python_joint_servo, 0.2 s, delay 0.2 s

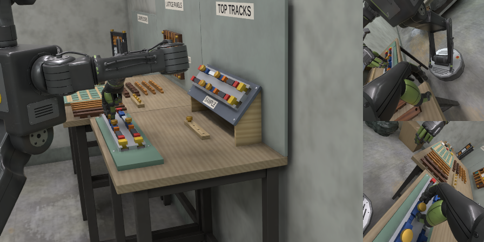R joints 95 41 -101 125 71 -49 29, 382 -31 67, 0 -2 -100, 48 88 -2, 30, tips 15 24 124, 24 69 125, 6 69 125, -10 40 63, -22 40 57. L joints 87 62 -91 86 124 -97 -106, 403 321 65, 0 0 -100, 66 75 0, 30, tips 15 -24 124, 24 -69 125, 6 -70 125, -10 -40 66, -21 -39 60. Torso joints 383. Base. Camera -781 -1276 516, 75 59 -28, 60 -80 -6
right.servo_j([1.653, 0.719, -1.762, 2.179, 1.240, -0.852, 0.514])
right.gripper.move(0.030)
right.move_thumb(0.015, 0.024, 0.124)
right.move_index(0.024, 0.069, 0.125)
right.move_middle(0.006, 0.069, 0.125)
right.move_ring(-0.010, 0.040, 0.063)
right.move_little(-0.022, 0.040, 0.057)
left.servo_j([1.518, 1.081, -1.590, 1.499, 2.167, -1.695, -1.853])
left.gripper.move(0.030)
left.move_thumb(0.015, -0.024, 0.124)
left.move_index(0.024, -0.069, 0.125)
left.move_middle(0.006, -0.070, 0.125)
left.move_ring(-0.010, -0.040, 0.066)
left.move_little(-0.021, -0.039, 0.060)
torso.move(0.383)
base.move(0.000, 0.000, 0.000)

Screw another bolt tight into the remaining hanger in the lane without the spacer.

right.servo_j([1.508, 0.690, -1.600, 1.944, 1.793, -0.940, -0.498])
right.gripper.move(0.023)
right.move_thumb(0.015, 0.029, 0.124)
right.move_index(0.024, 0.064, 0.125)
right.move_middle(0.006, 0.064, 0.125)
right.move_ring(-0.010, 0.040, 0.066)
right.move_little(-0.021, 0.039, 0.060)
left.servo_j([1.510, 1.080, -1.593, 1.497, 2.164, -1.687, -1.859])
torso.move(0.388)
